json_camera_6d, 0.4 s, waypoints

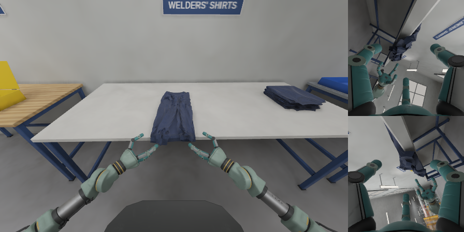R 125 147 612, -68 -43 60, -64 75 -18, 114, tips 0 -65 147, 56 32 147, -56 33 146. L -132 154 613, 66 -44 61, -65 -74 17, 115, tips 0 65 146, 57 -32 147, -57 -33 146. Base. Head 0 36. Camera 497, 0 -81 -58
{"right": {"position": [0.125, 0.147, 0.612], "rotation": [0.371, 0.499, 0.783, -0.637, 0.751, -0.177], "gripper": 0.114, "thumb": [0.000, -0.065, 0.147], "index": [0.056, 0.032, 0.147], "middle": [-0.056, 0.033, 0.146]}, "left": {"position": [-0.132, 0.154, 0.613], "rotation": [-0.374, 0.512, 0.774, -0.652, -0.738, 0.174], "gripper": 0.115, "thumb": [0.000, 0.065, 0.146], "index": [0.057, -0.032, 0.147], "middle": [-0.057, -0.033, 0.146]}, "base": [0.000, 0.000, 0.000], "head": [0.001, 0.622]}

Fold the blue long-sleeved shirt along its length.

{"right": {"position": [0.103, 0.105, 0.656], "rotation": [0.368, 0.498, 0.785, -0.631, 0.754, -0.182], "gripper": 0.114, "thumb": [0.000, -0.065, 0.147], "index": [0.056, 0.032, 0.146], "middle": [-0.056, 0.032, 0.146]}, "left": {"position": [-0.104, 0.114, 0.661], "rotation": [-0.378, 0.514, 0.770, -0.657, -0.735, 0.168], "gripper": 0.115, "thumb": [0.000, 0.065, 0.146], "index": [0.057, -0.033, 0.147], "middle": [-0.057, -0.032, 0.146]}, "base": [0.000, 0.000, 0.000], "head": [0.002, 0.622]}
